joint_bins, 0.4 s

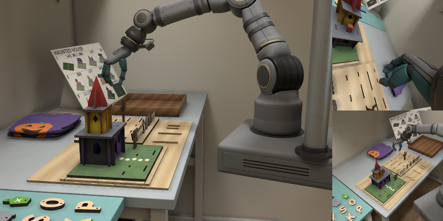R joints 44 34 53 88 -5 41 -48, 572 36 193, 6 -8 -100, 69 73 -1, 16, tips 12 25 105, 18 53 106, 3 54 105. Torso joints 519. Base. Camera -150 1154 415, 42 -87 -23, -90 -43 -1

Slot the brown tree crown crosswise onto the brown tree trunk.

112 130 88 125 115 102 172 51 128 128 128 128 128 128 128 128 128 128 128 128 128
